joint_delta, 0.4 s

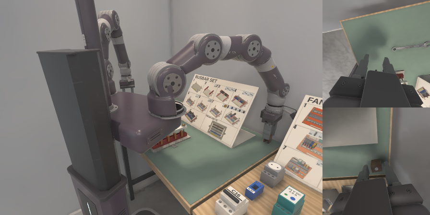R joints 33 58 23 58 0 42 -110, 486 -460 902, 0 0 -100, 97 -23 0, 45. L joints 30 17 37 104 0 23 19, 348 355 987, 0 0 -100, 76 -65 0, 42. Torso joints 807. Base. Camera -376 -527 1361, 71 59 -38, 62 -78 -6

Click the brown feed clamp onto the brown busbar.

R500514498491500498501460 B500500500
